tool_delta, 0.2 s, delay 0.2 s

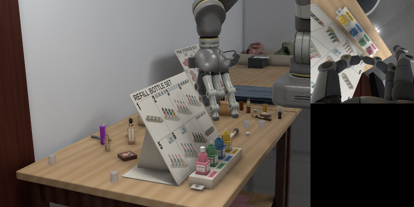R 153 325 1290, 1 100 0, 34 -1 -94, 7, tips 0 -17 158, 30 95 176, 0 13 160, -30 96 176. Base. Camera 543, -1 24 97, 100 3 0

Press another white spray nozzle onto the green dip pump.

R501504576500499495493t500507496i500500500m500490494r500500500 B500500500
